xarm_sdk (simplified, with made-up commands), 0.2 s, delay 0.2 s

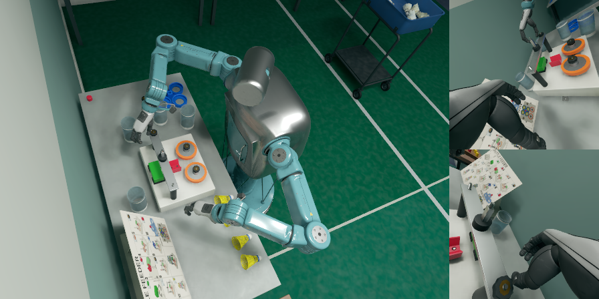R 545 -120 212, 1 0 -100, 87 49 1, 36, tips 14 23 124, 21 74 125, 4 74 125. L 444 298 221, 0 0 -100, -71 70 0, 85, tips 15 3 125, 21 -97 126, 4 -96 125. Base. Camera 657 614 1330, -31 -42 -85, -91 40 13
right.set_servo_cartesian([545.0, -119.8, 211.8, 179.2, 0.2, 119.5])
right.set_gripper_position(318)
right.move_thumb(14.4, 23.3, 123.6)
right.move_index(21.4, 74.0, 125.2)
right.move_middle(4.3, 74.2, 125.1)
left.set_servo_cartesian([444.3, 297.6, 221.0, 179.9, -0.2, -134.7])
left.set_gripper_position(750)
left.move_thumb(15.5, 3.2, 124.5)
left.move_index(21.1, -96.5, 125.7)
left.move_middle(3.5, -96.4, 125.2)
base.move(0.0, 0.0, 0.0)

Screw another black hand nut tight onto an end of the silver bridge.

right.set_servo_cartesian([554.9, -130.3, 205.0, 179.8, 0.2, 119.6])
right.set_gripper_position(588)
right.move_thumb(13.5, -6.8, 122.7)
right.move_index(21.4, 74.1, 125.1)
right.move_middle(4.3, 74.3, 125.0)
left.set_servo_cartesian([443.0, 296.8, 221.9, 180.0, -0.1, -134.7])
left.set_gripper_position(749)
left.move_thumb(15.6, 3.1, 124.6)
left.move_index(21.0, -96.7, 125.7)
left.move_middle(3.6, -96.6, 125.2)
base.move(-0.2, -0.1, 0.0)
